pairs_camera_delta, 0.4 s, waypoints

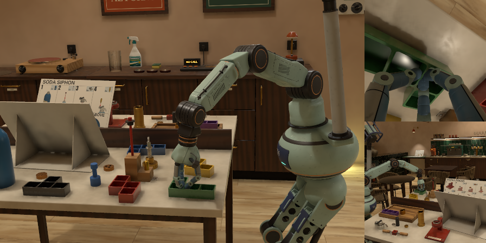R 1 215 1487, -10 95 29, -98 -15 16, 0, tips 0 -15 144, 5 0 146, -5 -1 146. Base. Camera 1493, -4 -96 -27

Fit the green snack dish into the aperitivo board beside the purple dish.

position x=-2 y=-58 z=-16 rotation rx=-1.5 ry=+5.9 rz=+0.8 grip=+25 thumb thumb_x=+0 thumb_y=+19 thumb_z=-11 index index_x=-29 index_y=-14 index_z=-25 middle middle_x=+30 middle_y=-14 middle_z=-26
